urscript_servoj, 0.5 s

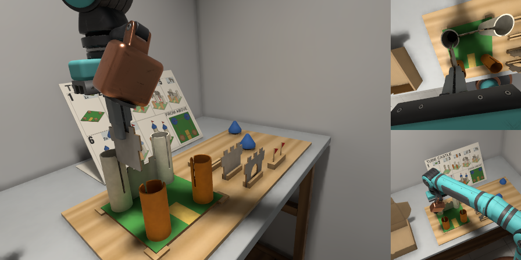R joints -17 -2 103 0 80 -155, 605 167 197, 0 0 -100, -14 -99 0, 2. Camera 292 397 313, 54 -78 -32, -83 -55 -7
servoj([-0.2973, -0.0424, 1.7921, 0.0024, 1.3924, -2.7026])
rq_move(250)

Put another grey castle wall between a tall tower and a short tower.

servoj([-0.2973, -0.0189, 1.9187, 0.0025, 1.2414, -2.7027])
rq_move(255)
